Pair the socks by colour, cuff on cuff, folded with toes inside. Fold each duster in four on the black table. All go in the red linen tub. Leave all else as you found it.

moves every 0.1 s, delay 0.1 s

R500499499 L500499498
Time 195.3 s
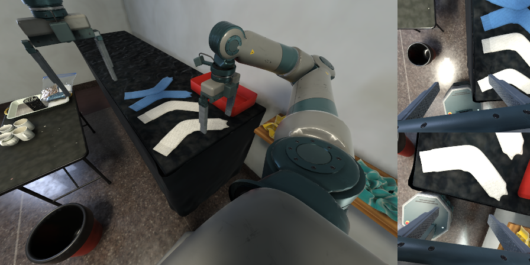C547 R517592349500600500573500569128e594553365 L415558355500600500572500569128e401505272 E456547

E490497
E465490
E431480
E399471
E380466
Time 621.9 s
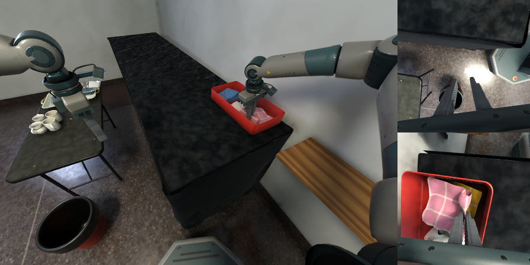C546 R567621394518598509414520454006e611528329 L414592335500600500568500427033e351518278 E494546

hold
R500500500
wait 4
R498499498500500501503
R497500497499500502509
R496500497499500503500
R496500497498500503507
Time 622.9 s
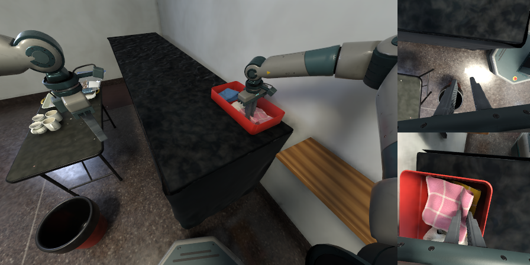C546 R566622394517598509413519454015e611528329 L414592335500600500568500427033e351518278 E494546

R496499497498500503500
R496499496498500504500
R496499497498500504500
R497499497498500505500
R497499497498500505500
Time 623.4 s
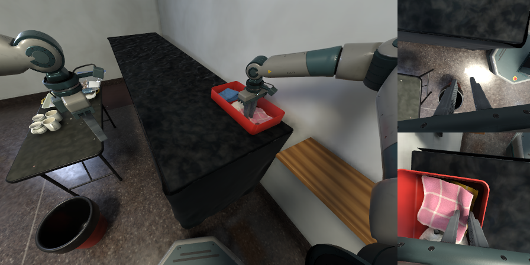C546 R565622393512599506413514453022e612529328 L414592335500600500568500427033e351518278 E494546

R497499497498500505503
R497498497497500505500
R497498497497500504500
R498495498498500503497
R499492498
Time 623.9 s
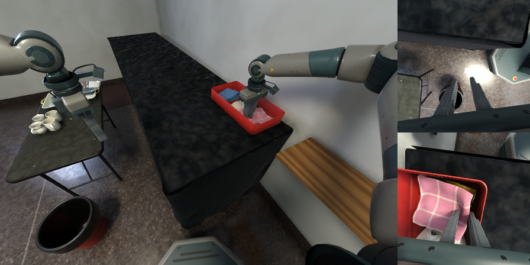C546 R564622392506600503412506453025e613531328 L414592335500600500568500427033e351518278 E494546

R500486499
R500480499
R500473499
R500467499
R500461499500500500503
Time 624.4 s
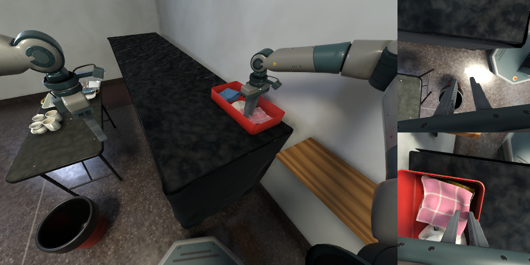C546 R563617392505600503412505453022e614529327 L414592335500600500568500427033e351518278 E494546

R500456499
R501452499e496477495
R501452499
R500463499
R500477499
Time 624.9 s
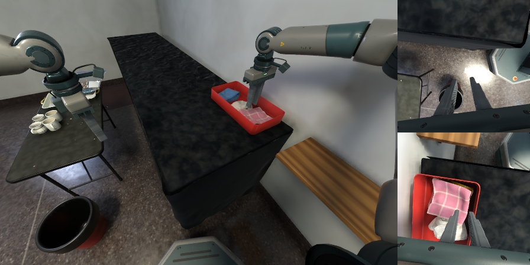C546 R563599392505600503412505453025e614521325 L414592335500600500568500427033e351518278 E494546

hold
hold
hold
hold
R496497491500492500500 L505497500500505500500
R491495484500485500500 L510496501500510500500
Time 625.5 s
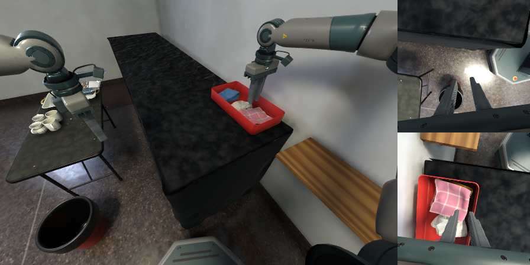C546 R563595392505600502412505453025e613518324 L414593335500600500568500427033e351518278 E494546

R487494478499479500500 L514495502500514500500
R485493475499477501503 L516494502500515500500
R485493474499476501500 L516494502500516500500
R485493474499475501500 L516493503500516500500
R484492474499475500500 L517494503500516500500
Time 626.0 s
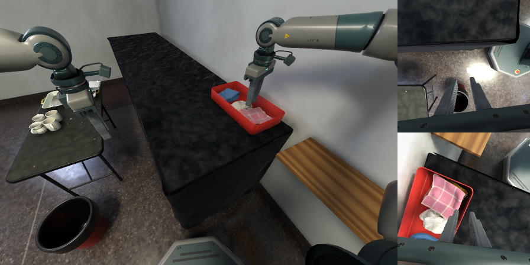C546 R558593384504600503428505431028e616518322 L420591336500600500554500416033e353517281 E494546

R484492474499475500500 L517494503500516500500
R484492474498475500500e501496498 L517494503500516500500e512494513
R485492474498475501500e501496498 L516494502500516500500
R485492474498475501500 L516494502500516500500
R485493474499476501503 L516494502500516500500
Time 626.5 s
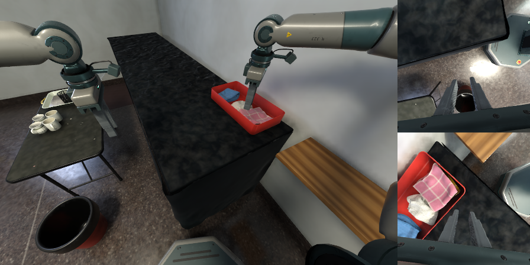C546 R552590374502600503456503411028e617516320 L426589337500600500535500406033e358515286 E494546

R485493473499476500500 L517494503500516500500
R484493473499476500500 L516494503500516500500
R484492474499475500500 L516494503500517500500
R484492474499475500500 L516494502500517500500
R484492474499475501500 L516494502500516500500
